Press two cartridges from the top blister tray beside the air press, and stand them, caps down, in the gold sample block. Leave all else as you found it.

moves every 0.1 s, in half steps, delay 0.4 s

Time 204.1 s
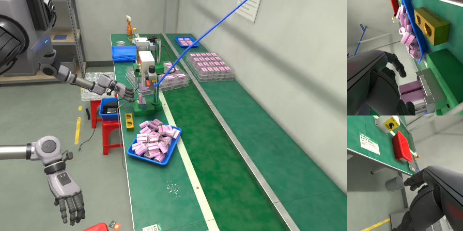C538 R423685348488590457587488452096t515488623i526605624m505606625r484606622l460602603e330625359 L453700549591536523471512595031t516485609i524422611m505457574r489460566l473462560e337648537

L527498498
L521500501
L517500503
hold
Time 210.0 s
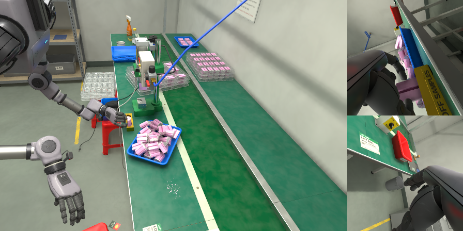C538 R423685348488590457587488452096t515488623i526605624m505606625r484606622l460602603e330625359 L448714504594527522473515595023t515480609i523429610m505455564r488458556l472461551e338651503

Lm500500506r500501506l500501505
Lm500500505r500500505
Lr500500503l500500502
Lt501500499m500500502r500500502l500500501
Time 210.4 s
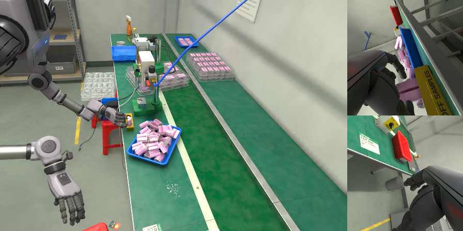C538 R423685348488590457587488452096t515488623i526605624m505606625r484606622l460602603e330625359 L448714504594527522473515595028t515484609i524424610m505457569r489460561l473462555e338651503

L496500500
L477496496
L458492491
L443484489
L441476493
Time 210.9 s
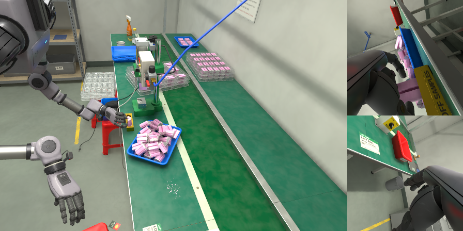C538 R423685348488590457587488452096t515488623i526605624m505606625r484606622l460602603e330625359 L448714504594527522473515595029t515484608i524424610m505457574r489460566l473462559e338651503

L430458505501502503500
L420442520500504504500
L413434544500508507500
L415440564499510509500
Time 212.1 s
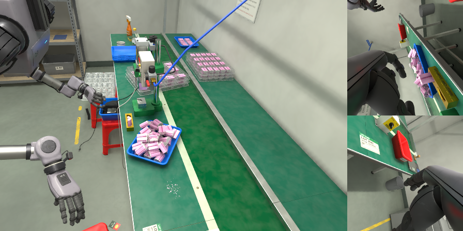C538 R422685348488590457587488452096t515488623i526605624m505606625r484606622l460602603e330625359 L411697529590542511483511598029t516484608i524424610m505457574r489460566l473462559e302631536

L514506625506500517500
L518498625506500517500
L523488626506500517500
L525480622509498517500
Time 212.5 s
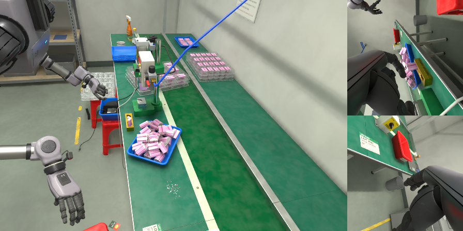C538 R423685348488590457587488452096t515488623i526605624m505606625r484606622l460602603e330625359 L409700554584553507487507599029t516484608i524424610m505457574r489460566l473462559e309626557

L527470619509496517500
L528462612510496515500
L531454605509496512500
L528450589508494510500
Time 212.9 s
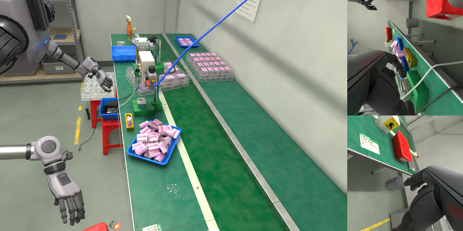C538 R423685348488590457587488452096t515488623i526605624m505606625r484606622l460602603e330625359 L412700576578562508487503599029t516484608i524424610m505457574r489460566l473462559e317622569

L522456569507494509500
L514468546506496506500
L507482523
hold
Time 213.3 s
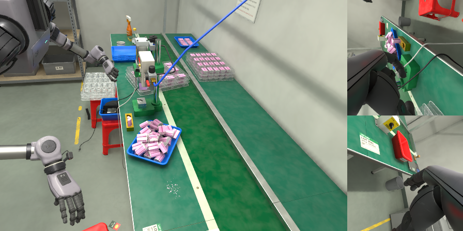C538 R423685349488590457587488452096t515488623i526605624m505606625r484606622l460602603e330625359 L417693599571569513485496599029t516484608i524424610m505457574r489460566l473462559e327615580

hold
hold
hold
B502504498
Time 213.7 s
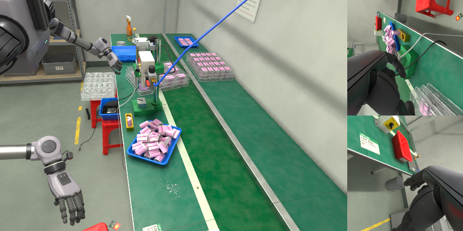C538 R423685348488590457587488452096t515488623i526605624m505606625r484606622l460602603e330625359 L421686610568572518483492598029t516484608i524424610m505457574r489460566l473462559e331610586

B505511495
B509519492
B512527489
B516534485
B519541482
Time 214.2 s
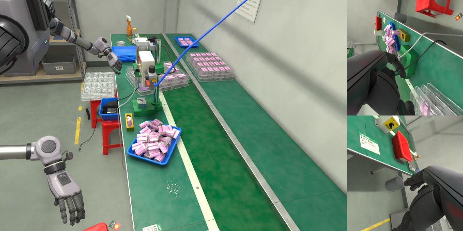C538 R422685348488589457587488452096t515488623i526605624m505606625r484606622l460602603e330625360 L421686610568571518483492598029t516484608i524424610m505457574r489460566l473462559e331610586

B522547479
B525553477
B527557475
B529561473
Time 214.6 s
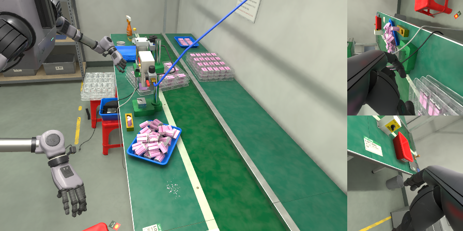C538 R422685359487590458585488448096t515488623i526605624m505606625r484606622l460602603e330625376 L430686621568571515486492599029t516484608i524424610m505457574r489460566l473462559e341610602

B530563471
B532566470
B532567470
B533569470
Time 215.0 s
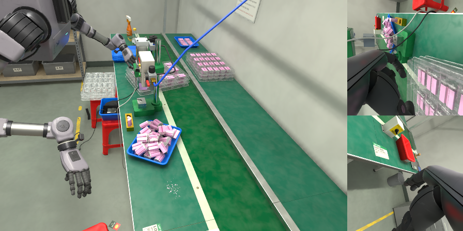C538 R422685378484590459581488443096t515488623i526605624m505606625r484606622l460602603e331625403 L448686639569571511493491599029t516484608i524424610m505457574r489460566l473462559e358610628

B532568470
B531565471
B530562472
B528559474
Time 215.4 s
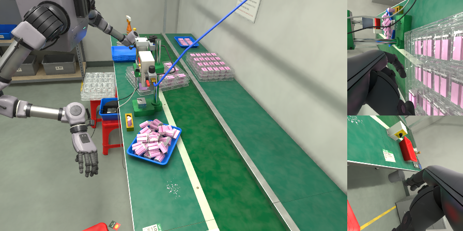C538 R423685398481590460577488437096t515488623i526605624m505606625r484606622l460602603e334625426 L468686656570571506501492600029t516484608i524424610m505457574r489460566l473462559e375610649

B526554476
B524550478
B521545480
B518539483
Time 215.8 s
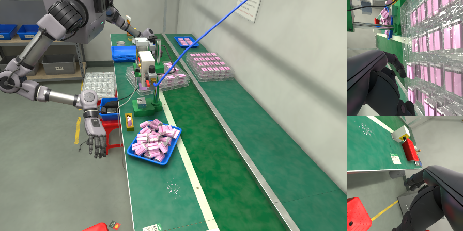C538 R427685425477590462570488430096t515488623i526605624m505606625r484606622l460602603e342625463 L496686677570571499510492599029t516484608i524424610m505457574r489460566l473462559e405610681

B514532486
B511524489
B507516493
B503508497
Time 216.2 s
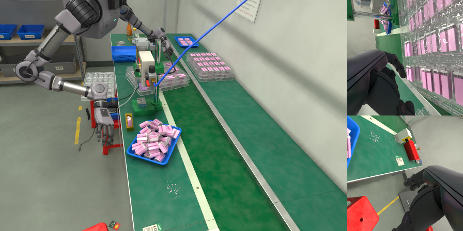C538 R431685440475590463567488426096t515488623i526605624m505606625r484606622l460602603e347625480 L513686688570571495515491598029t516484608i524424610m505457574r489460566l473462559e420610694

hold
hold
hold
hold
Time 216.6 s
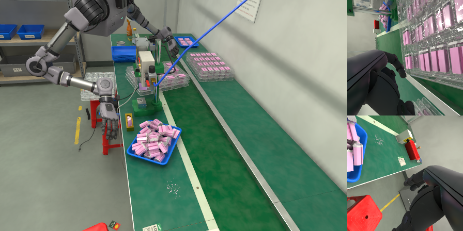C538 R433685449474590464564488424096t515488623i526605624m505606625r484606622l460602603e351625492 L524686695570571493519492598029t516484608i524424610m505457574r489460566l473462559e431610704

hold
hold
L498504496496494511500
L496508495490486524500
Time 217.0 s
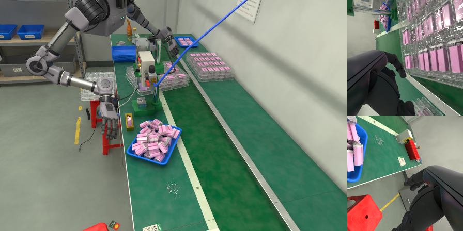C538 R433685449474590464564488424096t515488623i526605624m505606625r484606622l460602603e350625492 L524686695570571493519492598029t516484608i524424610m505457574r489460566l473462559e431610704

L493512491486478536500
L492514490483474544500
L489516491483470548500
L491518492486466550500
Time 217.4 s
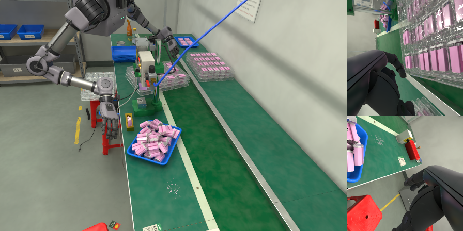C538 R433685449474590464564488424096t515488623i526605624m505606625r484606622l460602603e350625492 L523686694566575493516494599029t516484608i524424610m505457574r489460566l473462559e432610703

L489518491488464551500
L491518492488464551500
L490518494489464549500
L491522492492462549500
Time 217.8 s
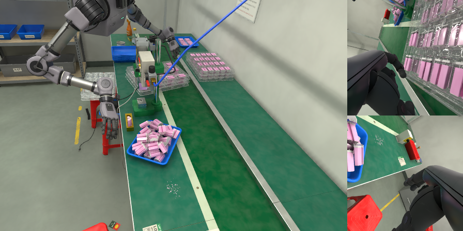C538 R433685449474589464564488424096t515488623i526605624m505606625r484606622l460602603e350625492 L521689693546589494500507600029t516484608i524424610m505457574r489460566l473462559e435613702

L492524493495462548500
L493530491495462548500
L496538491497468540500
L495544490499478529500
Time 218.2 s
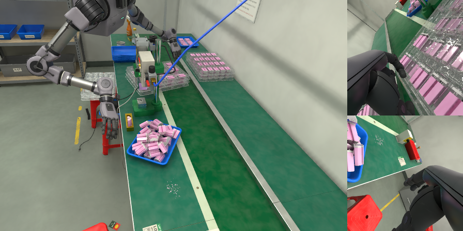C538 R433685449474589464564488424096t515488623i526605624m505606625r484606622l460602603e350625492 L517694691509599493468509594029t516484608i524424610m505457574r489460566l473462559e441618698

L495544492500488516500
L498538496500496504500
L501524498
hold
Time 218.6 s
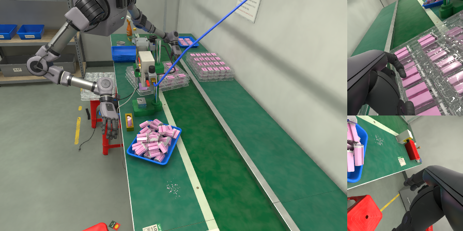C538 R433685449474589464564488424096t515488623i526605624m505606625r484606622l460602603e350625492 L515700690483598489447500585029t516484608i524424610m505457574r489460566l473462559e446622693

hold
hold
hold
L500504500
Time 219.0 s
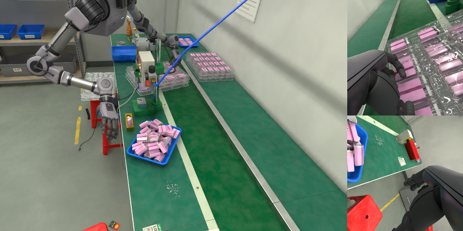C538 R433685449474589464564488424096t515488623i526605624m505606625r484606622l460602603e350625492 L514708688477596487442497582029t516484608i524424610m505457574r489460566l473462559e450626688

L501506503
L501508503
L500508500
L500508500
L500506500
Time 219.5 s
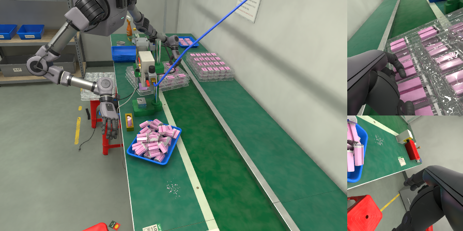C538 R433685449474590464564488424096t515488623i526605624m505606625r484606622l460602603e350625492 L515708689477597488442497582029t516484608i524424610m505457574r489460566l473462559e451626688

hold
hold
Lt500499500i500502500
Lt500496500i500505500
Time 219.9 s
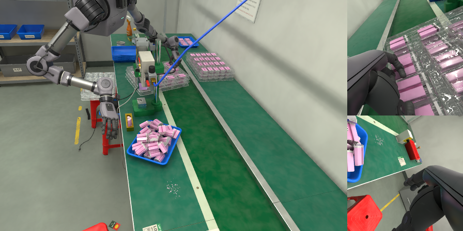C538 R433685449474589464564488424096t515488623i526605624m505606625r484606622l460602603e350625492 L515710689477597488442497582029t516484608i524424610m505457574r489460566l473462559e452627687

hold
Lt500495500i500505500
Lt500499500i500501500
Lt500497500i500503499m500500499r500500499l500500499
L498502499t500496499i500504498m500500497r500500497l500500497
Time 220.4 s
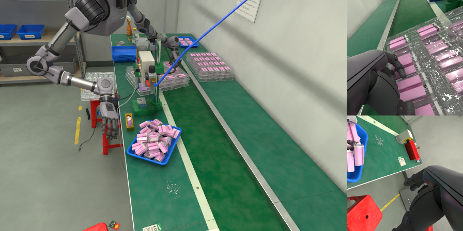C538 R433685449474590464564488424096t515488623i526605624m505606625r484606622l460602603e350625492 L515710689477597488442497582026t516482608i523427610m505457574r489460566l473462559e452627687

Lt500494499
Li500504499m500500497r500500497
L500504500m500500497r500500497l500500498
Lm500500497l500500498
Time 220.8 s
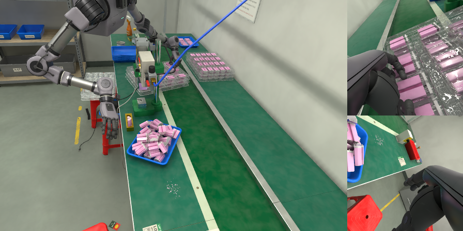C538 R433685449474590464564488424096t515488623i526605624m505606625r484606622l460602603e350625492 L515710689477597488442497582024t516481608i523428610m505457573r489460565l473462558e452627687

Lm500500497r500500497l500500498
L498502499
Lm500500497r500499498l500499498
hold
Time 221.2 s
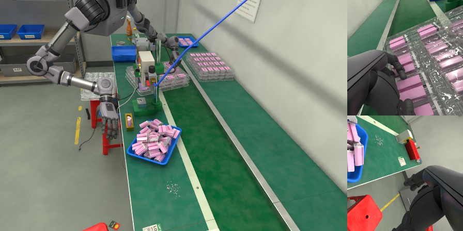C538 R433685449474590464564488424096t515488623i526605624m505606625r484606622l460602603e350625492 L515710689477597488442497582023t516480608i523429609m505457570r489460562l473462556e452627687

hold
Lm500499499r500499499l500499499
hold
hold
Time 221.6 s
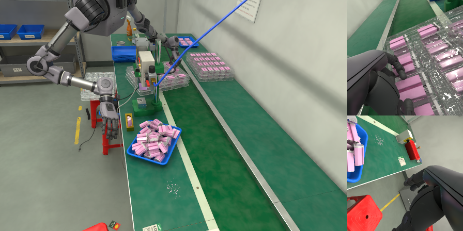C538 R433685449474590464564488424096t515488623i526605624m505606625r484606622l460602603e350625492 L515710689477597488442496582023t516480608i523429609m505456566r489460559l473462554e452627687

L498498499m500500501r500500501l500500501
L498494499m500500503r500501502l500501502
L498488499m500501504r500501503l500501503
L500482500i500505499
L502472501t501494499i500506499m500500501
L502464501500502500500m500499498r500499498l500500499
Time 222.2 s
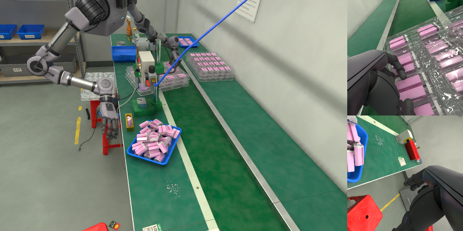C538 R433685449474590464564488424096t515488623i526605624m505606625r484606622l460602603e350625492 L515710689477597488442496582023t516480608i523429609m505456564r488458558l472460552e452627687

L501454505501506494500t501493498m500500497l500499498
L504446509501510487500i500506497m500500497r500499497
L507450509501520475500t501493498i499507497m500500497r500499497l500499498
L510458503503530464500l500499498
